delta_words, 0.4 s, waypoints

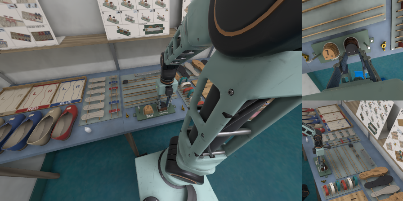R 75 485 374, 0 100 -2, 96 0 26, 41. Base. Camera 553, 0 77 64, 100 0 0

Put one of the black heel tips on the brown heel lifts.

R down 1 tipaway 0 open 10
